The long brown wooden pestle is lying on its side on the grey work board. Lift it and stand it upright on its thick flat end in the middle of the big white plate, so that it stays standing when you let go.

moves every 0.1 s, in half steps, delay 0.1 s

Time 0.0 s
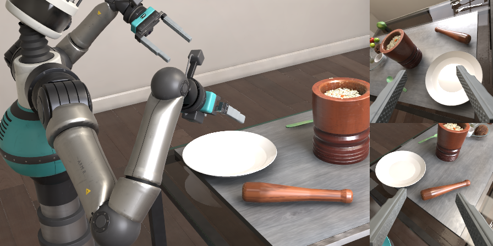C526 R512644553541561568585500448080e460659479 L488641657572554456433538436080e395652686

hold
R503508504
R507522507500502500500
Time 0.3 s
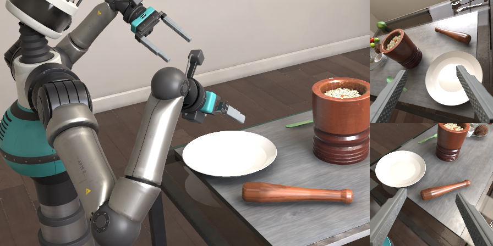C526 R512645553541561568585500448080e460659479 L488641657572554456433538436080e395652686

R518544513498506502500
R528566522499508506500
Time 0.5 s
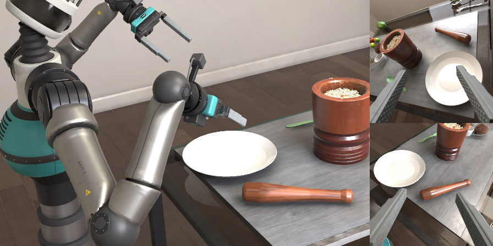C526 R514650555542562567584501446080e459661480 L488641657572554456433538436080e395652686

R537582530498514511500
R544586533496522513500
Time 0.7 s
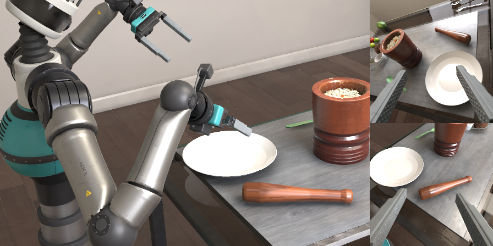C526 R517656557542563565583503444080e458662480 L488641657572554456433538436080e395652686

R548580535494526515500
R548572535495528517500e545486515
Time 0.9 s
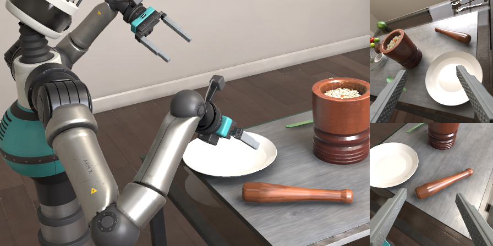C526 R522666561544567560577506437080e459662480 L488641657572554456433538436080e395652686

R546564533495532519500e554498530
R542554532495532519500e554512544
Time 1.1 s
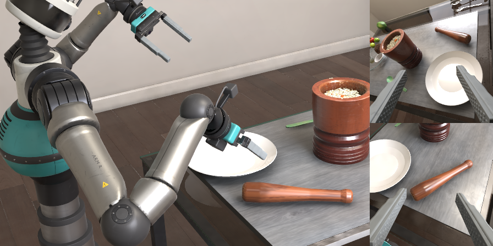C526 R527674565545571554570510429080e464660482 L488641657572554456433538436080e395652686

R539546530497530519500e552524556
R537542528497530519500
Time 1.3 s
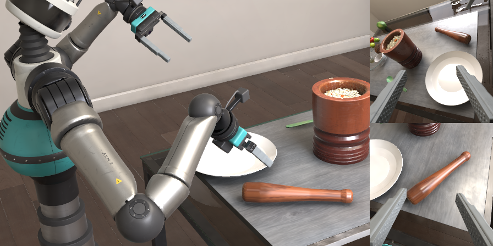C526 R531679569546575547560513421080e470661487 L488641657572554456433538436080e395652686

R535538527495532519500
R533532525495530519500
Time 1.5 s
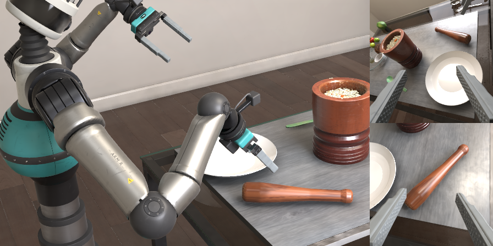C526 R535684572545579541549516415080e475665493 L488641657572554456433538436080e395653686

R530532523495530519500
R528530522495530519500
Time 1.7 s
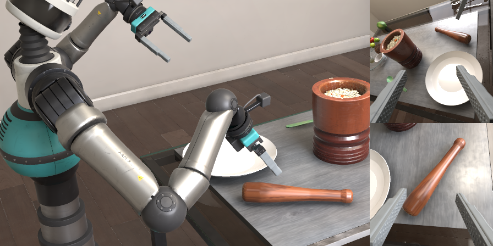C526 R539687575544583534538517409080e480667501 L488641657572554456433538436080e395652686

R526528522495530517500
R526528520495530517500
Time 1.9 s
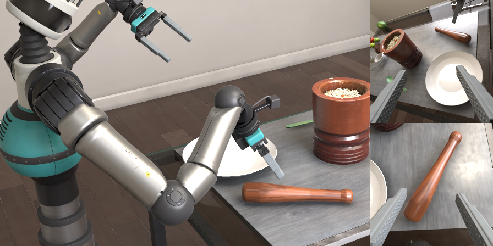C526 R543692578540588525523517404080e485668512 L488641657572554456433538436080e395652686

R523530518495530519500
R521530519495530519500e527486550
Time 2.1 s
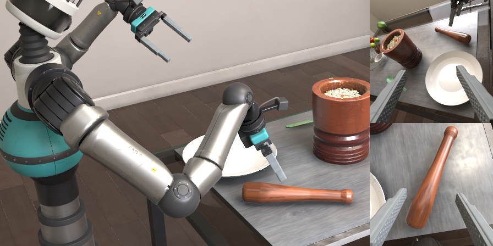C526 R545695580536591519510517402080e488668519 L488641657572554456433538436080e395652686

R518526513495526517500e526476536
R513524508496524515500e523478527
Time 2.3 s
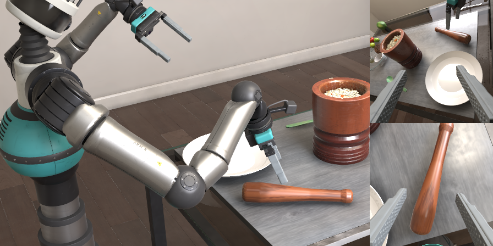C526 R547697581533593515501515401080e490667521 L488641657572554456433538436080e395652686

R507522505498518511500e515484518
R504514501497512507500e510486509
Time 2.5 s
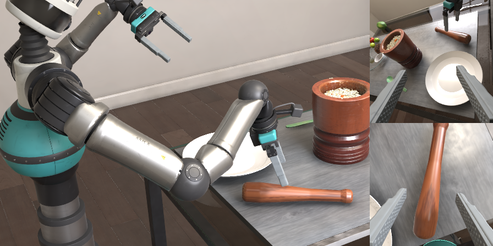C526 R548700582529595511492513401080e492665524 L488641657572554456433538436080e395652686

R502506500499506504500e507490503
R502504500500502502500
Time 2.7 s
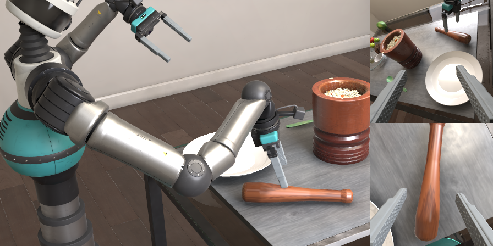C526 R548701582527596508488512401080e493663526 L488641657572554456433538436080e395652686

hold
hold
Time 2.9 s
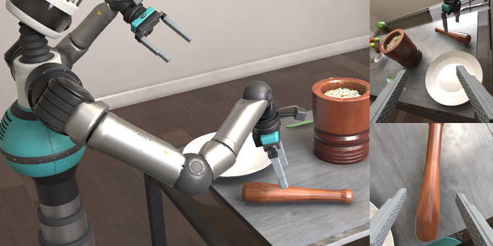C526 R549702582527596508487512402080e494663526 L488641657572554456433538436080e395652686

R500502500
R504514501
R509528503500500500491
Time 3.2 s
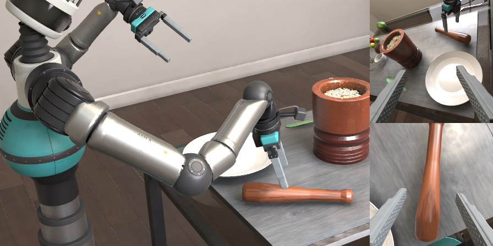C526 R549702582527596509488512402080e493663526 L488641657572554456433538436080e395652686

R513546504
R515556506
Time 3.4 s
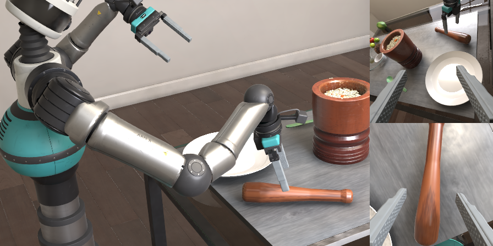C526 R550705582527596509487512402080e493663526 L488641657572554456433538436080e395652686

R513554506
R513542504
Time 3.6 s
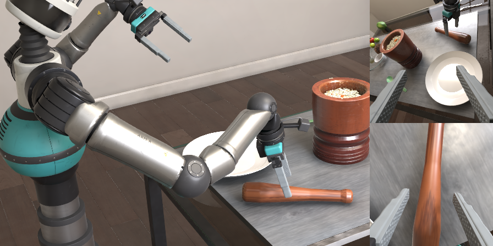C526 R552713583526596509488512402071e492665528 L488641657572554456433538436080e395652686

R509528503
R504516501
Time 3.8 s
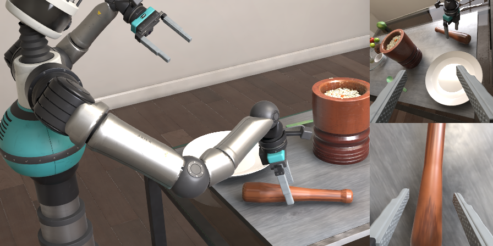C526 R553716583526596509488512402071e492666529 L488641657572554456433538436080e395652686

R502508500
hold
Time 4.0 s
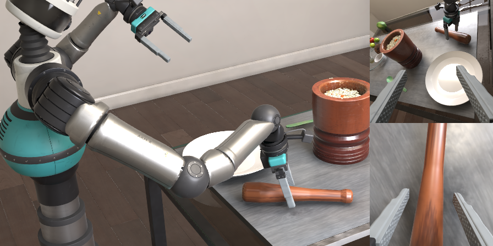C526 R553718584526596509488512402071e492666529 L488641657572554456433538436080e395652686

hold
R500500500500500500460
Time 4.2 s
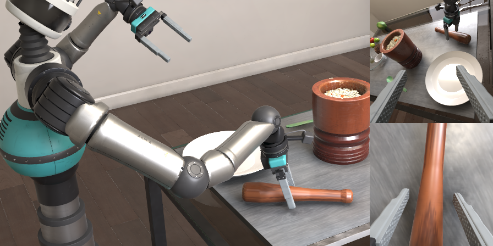C526 R553718583527596509488512402071e492666529 L488641657572554456433538436080e395652686

R500500500500500500460
R500500500500500500460
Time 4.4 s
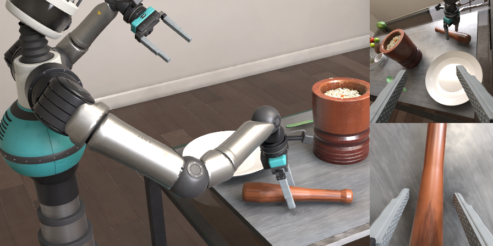C526 R553718583527596509488512402068e492666529 L488641657572554456433538436080e395652686

R500498500500500500460
R500500500500500500460
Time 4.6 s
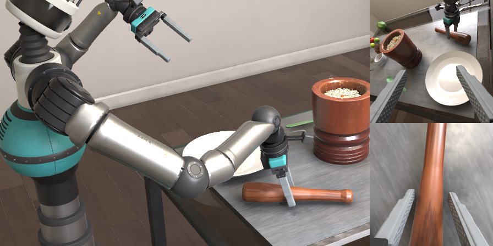C526 R553718583527596509488512402050e492666529 L488641657572554456433538436080e395652686

R500500500500502500460
hold
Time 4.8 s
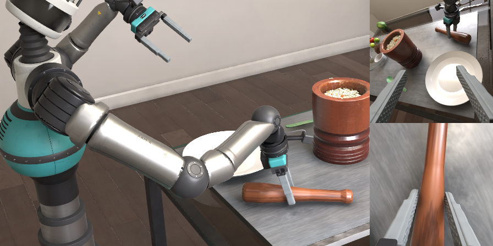C526 R553718584527596509488512401041e492666529 L488641657572554456433538436080e395652686

R500492500
R500480500
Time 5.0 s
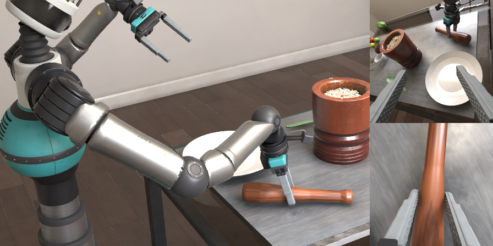C526 R553718583527596508487512402041e492666529 L488641657572554456433538436080e395652686

R502460500
R500450502
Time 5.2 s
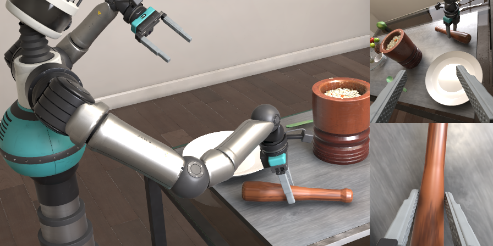C526 R553717583527596508487512402041e492666529 L488641657572554456433538436080e395652686

R498454502
R500466500
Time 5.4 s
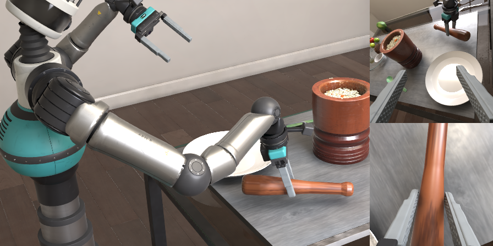C526 R553711584527596509487512402041e493664529 L488641657572554456433538436080e395652686

R500482498
hold
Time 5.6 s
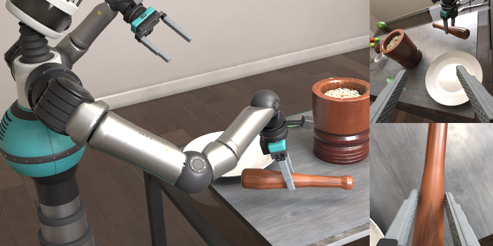C526 R553708584527596508487512402041e494663529 L488641657572554456433538436080e395652686

hold
R498494502500494498500
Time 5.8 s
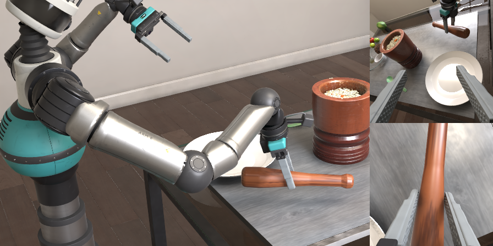C526 R553707583527596508487512402041e494663529 L488641657572554456433538436080e395652686

R499488504499488494500
R497480509500480490500
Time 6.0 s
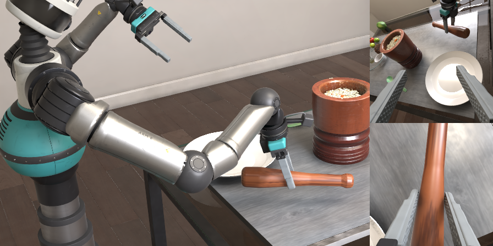C526 R553707584527596509489512401041e494663528 L488641657572554456433538436080e395652686

R496472513500474486500
R493468517499472484500
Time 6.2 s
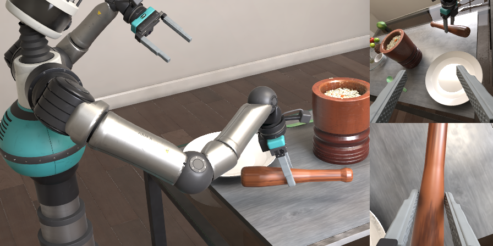C526 R553705584530595511496512401041e494662527 L488641657572554456433538436080e395652686

R493470517501470482500
R491470520503468481500
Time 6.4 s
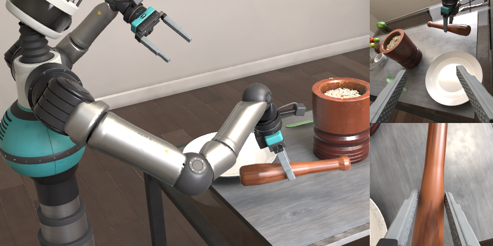C526 R552701586535593514508512401041e494662525 L488641657572554456433538436080e395652686

R491470522503470481500
R490470526505472479500
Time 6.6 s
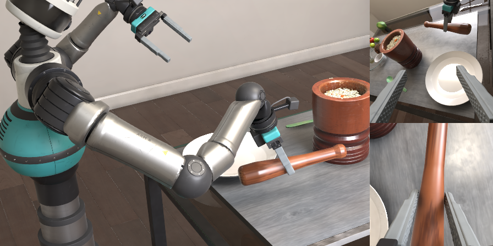C526 R551697589540589521524512404041e493662521 L488641657572554456433538436080e395652686

R488470526507472479500
R486472527509472480500
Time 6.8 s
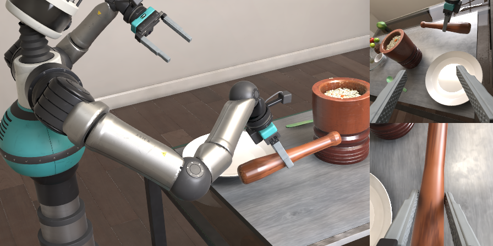C526 R550694592545585528535512407041e492662518 L488641657572554456433538436080e395652686

R487472529511472478500
R485472531511472478500
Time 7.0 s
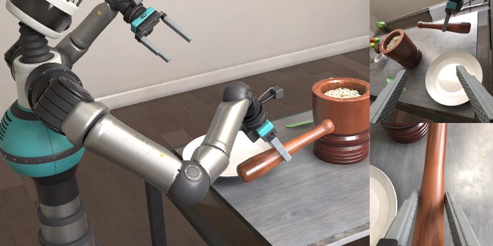C526 R549692594547582533543512411041e491662517 L488641657572554456433538436080e395652686

R485472531511474478500
R485472533513474480500
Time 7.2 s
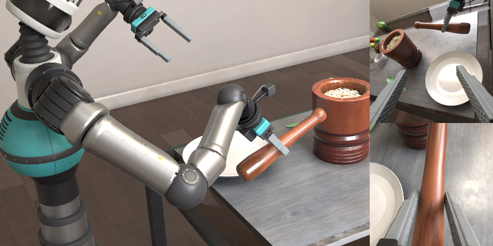C526 R547689598550576542553511416041e490663514 L488641657572554456433538436080e395652686

R482474536515474479500
R480474538517476479500
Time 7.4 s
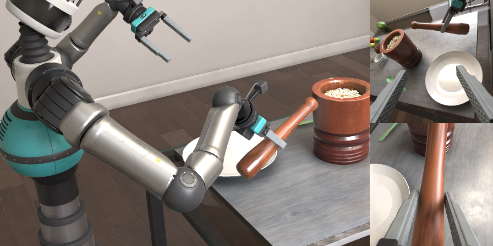C526 R545685602551568553565510424041e488664511 L488641657572554456433538436080e395652686

R480476536519476479500
R478478538519476479500
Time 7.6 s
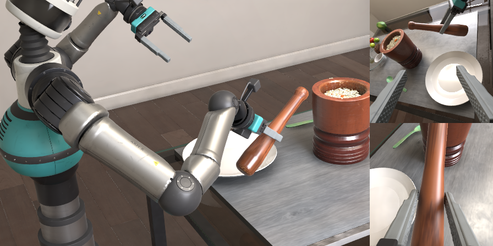C526 R543683605551562559570510429041e487664510 L488641657572554456433538436080e395652686

R476480538521478480500
R474480541523478480500
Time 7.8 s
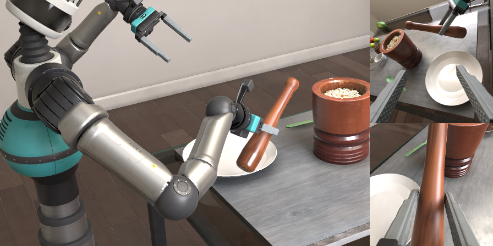C526 R540680611550551571579509439041e485666508 L488641657572554456433538436080e395652686

R474482541523480480500
R474484541523480482500
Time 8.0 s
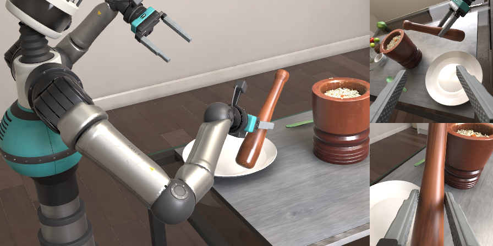C526 R537678615547540579584508446041e483668507 L488641657572554456433538436080e395652686

R472486541526480484500
R472488541526480484500
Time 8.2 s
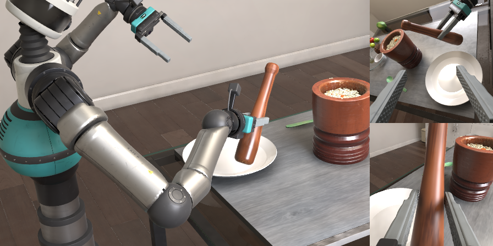C526 R535677618544533584587507451041e482669507 L488641657572554456433538436080e395652686

R472492539526482484500
R472494541528484483500
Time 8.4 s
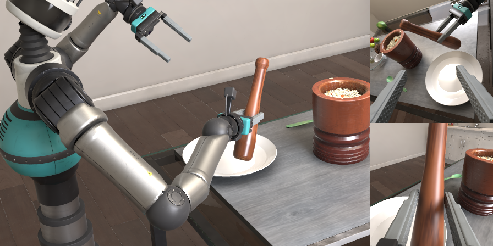C526 R531676624538519591592505461041e481671508 L488641657572554456433538436080e395652686

R472496541530484485500
R474498539530484485500
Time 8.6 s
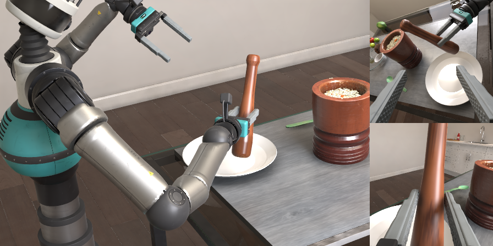C526 R528675627534509593594504465041e481671509 L488641657572554456433538436080e395652686

R474502537530486487500
R473510535530486487500
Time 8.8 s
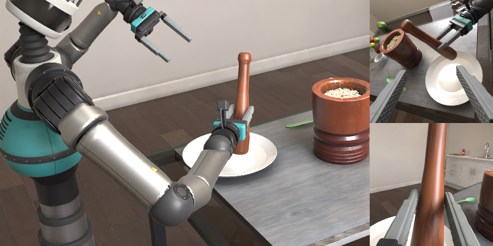C526 R525676633527494596596502473041e485670514 L488641657572554456433538436080e395652686

R471518535528486487500
R475528533523490492500
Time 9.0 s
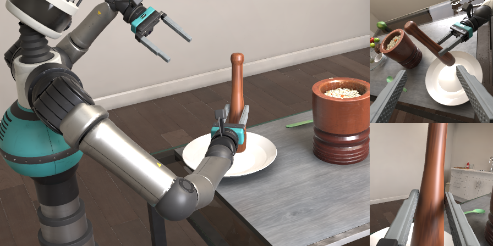C526 R522677636523484596597501477041e486670517 L488641657572554456433538436080e395652686

R478534528515494495500
R487530516
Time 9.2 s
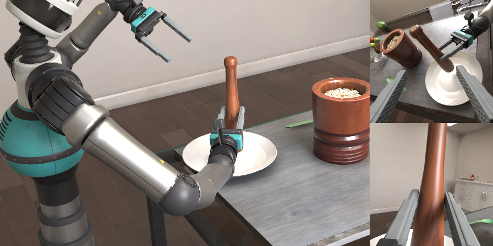C526 R519681640518473595598500482041e485673525 L488641657572554456433538436080e395652686

R493522507
R498512502
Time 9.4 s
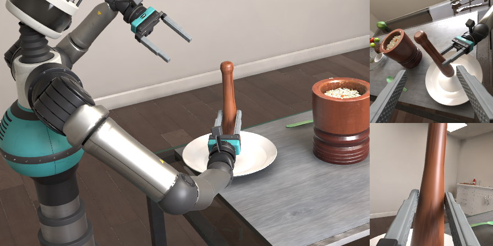C526 R518684641517472594598500482041e485674527 L488641657572554456433538436080e395652686

hold
R500498500502498500500
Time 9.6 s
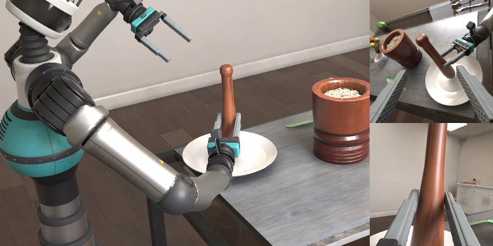C526 R517685641517472594598500482041e485675527 L488641657572554456433538436080e395652686

hold
hold
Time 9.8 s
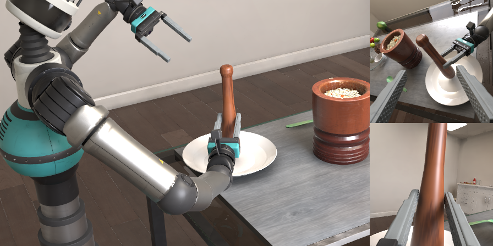C526 R517685641517471594598500483041e485675528 L488641657572554456433538436080e395652686

hold
R498504500
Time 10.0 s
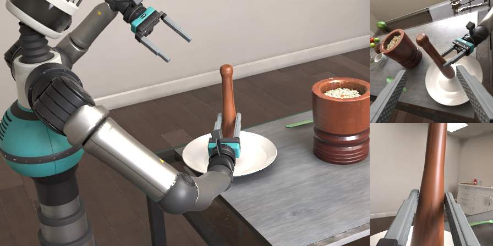C526 R517685641516471594599500483041e485675528 L488641657572554456433538436080e395652686

R498508500
R496510501502500500500
